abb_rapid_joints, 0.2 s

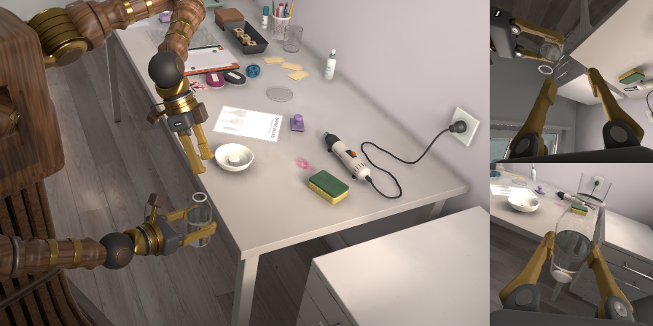R joints 69 -8 69 61 56 -17 21, 449 288 87, 13 98 -18, 99 -13 0, 51. L joints 146 73 31 138 69 67 -83, 403 333 207, 45 7 -89, -49 85 -18, 55. Torso joints 378. Camera 989 -260 865, -49 62 -62, 74 67 8
T_ROB_R: MoveAbsJ [69.1,-8.0,68.6,61.0,55.7,-16.7,20.6], vmax, fine, tool0;
T_ROB_R: g_MoveTo 50.6;
T_ROB_L: MoveAbsJ [145.7,73.3,31.5,137.6,69.0,66.8,-83.3], vmax, fine, tool0;
T_ROB_L: g_MoveTo 54.8;
Set_torso [378.1];

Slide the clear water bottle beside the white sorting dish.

T_ROB_R: g_MoveTo 47.1;
T_ROB_L: MoveAbsJ [138.3,59.5,34.0,137.0,61.1,59.4,-89.6], vmax, fine, tool0;
